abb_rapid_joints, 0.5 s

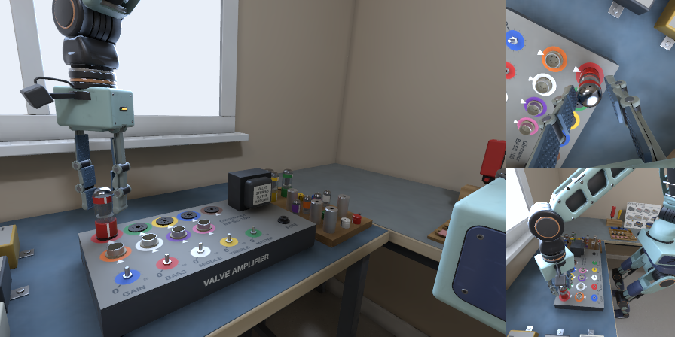R joints -36 51 -7 75 7 55 75, 540 322 128, -1 1 -100, 73 68 0, 45. Torso joints 388. Base. Camera 51 382 297, 76 -60 -24, -61 -79 5
MoveAbsJ [-36.1,50.8,-6.8,75.2,7.3,54.6,74.8], vmax, fine, tool0;
g_MoveTo 44.5;
Set_torso [388.0];
Set_base [0.0,0.0,0.0];

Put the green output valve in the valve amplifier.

MoveAbsJ [-35.5,45.1,-7.2,74.5,6.5,61.1,73.7], vmax, fine, tool0;
Set_base [-0.2,0.2,0.0];
